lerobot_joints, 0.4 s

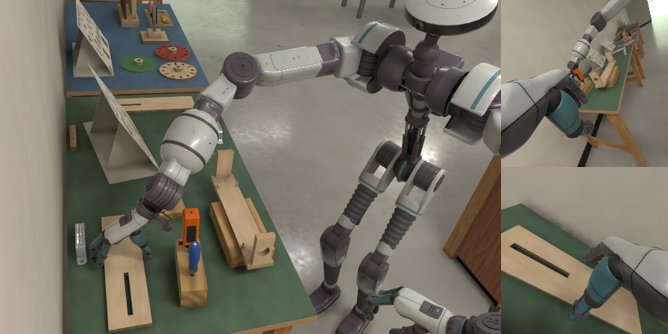R joints 109 26 -121 53 67 -46 78, 989 -298 833, 0 0 -100, 88 -48 0, 119, tips 21 -14 152, 30 128 154, 6 130 155. L joints 90 63 -71 78 140 -72 -80, 723 364 1020, 1 -39 -92, -15 91 -39, 44, tips 21 -26 153, 30 -90 155, 6 -90 155. Torso joints 486. Base. Camera 1465 514 1888, -62 -51 -60, -70 70 13
{"right_j1.pos": 108.7, "right_j2.pos": 25.7, "right_j3.pos": -120.9, "right_j4.pos": 53.1, "right_j5.pos": 66.7, "right_j6.pos": -45.9, "right_j7.pos": 77.6, "right_grip.pos": 100, "right_thumb_x.pos": 21.5, "right_thumb_y.pos": -13.6, "right_thumb_z.pos": 151.6, "right_index_x.pos": 29.6, "right_index_y.pos": 128.4, "right_index_z.pos": 154.0, "right_middle_x.pos": 5.7, "right_middle_y.pos": 129.9, "right_middle_z.pos": 154.6, "left_j1.pos": 89.7, "left_j2.pos": 63.3, "left_j3.pos": -71.0, "left_j4.pos": 77.7, "left_j5.pos": 139.8, "left_j6.pos": -71.8, "left_j7.pos": -79.6, "left_grip.pos": 37, "left_thumb_x.pos": 21.4, "left_thumb_y.pos": -25.7, "left_thumb_z.pos": 152.9, "left_index_x.pos": 29.6, "left_index_y.pos": -90.2, "left_index_z.pos": 154.5, "left_middle_x.pos": 6.3, "left_middle_y.pos": -90.3, "left_middle_z.pos": 154.7, "t1.pos": 486.4, "forward.pos": 0.0, "left.pos": 0.0, "turn_left.pos": 0.0}

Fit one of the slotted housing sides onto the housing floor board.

{"right_j1.pos": 106.1, "right_j2.pos": 24.4, "right_j3.pos": -120.1, "right_j4.pos": 49.6, "right_j5.pos": 66.7, "right_j6.pos": -44.3, "right_j7.pos": 76.0, "right_grip.pos": 100, "right_thumb_x.pos": 21.6, "right_thumb_y.pos": -13.4, "right_thumb_z.pos": 151.6, "right_index_x.pos": 29.4, "right_index_y.pos": 130.0, "right_index_z.pos": 153.5, "right_middle_x.pos": 5.8, "right_middle_y.pos": 129.3, "right_middle_z.pos": 154.5, "left_j1.pos": 89.8, "left_j2.pos": 62.9, "left_j3.pos": -71.0, "left_j4.pos": 77.2, "left_j5.pos": 139.8, "left_j6.pos": -71.9, "left_j7.pos": -79.6, "left_grip.pos": 37, "left_thumb_x.pos": 21.5, "left_thumb_y.pos": -25.7, "left_thumb_z.pos": 152.9, "left_index_x.pos": 29.5, "left_index_y.pos": -89.7, "left_index_z.pos": 154.4, "left_middle_x.pos": 6.8, "left_middle_y.pos": -89.5, "left_middle_z.pos": 154.5, "t1.pos": 486.3, "forward.pos": 0.0, "left.pos": 0.0, "turn_left.pos": 0.0}
